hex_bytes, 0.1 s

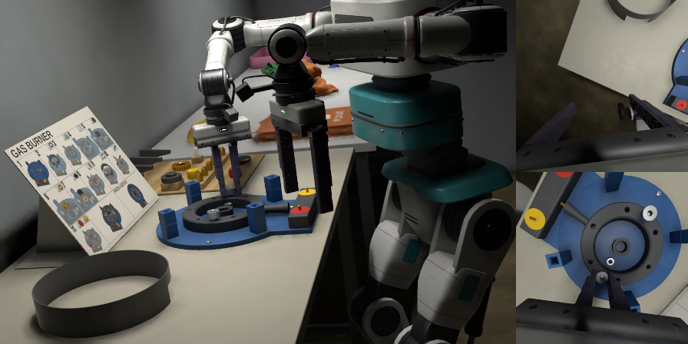R -140 533 1742, 0 100 0, -97 0 -26, 24. L 28 410 1248, 0 100 0, -36 0 93, 128. Base. Camera 587, -4 28 96, 99 14 0

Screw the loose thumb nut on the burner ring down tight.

8007FF8007F380181CFFF800800800800800800000800800800
